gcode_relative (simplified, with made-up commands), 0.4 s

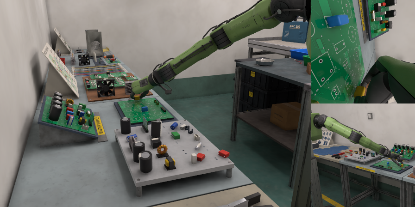R 322 -763 -2, -18 -72 -67, 97 -24 1, 12, tips 17 27 124, 15 65 126, 7 45 63, -10 43 56. Base. Camera 954 384 414, -51 -79 -33, -84 55 -2

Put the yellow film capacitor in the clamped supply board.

G91 G1 X1.5 Y0.1 Z0.7 A0.3 B-0.6 C0.0 S0.0
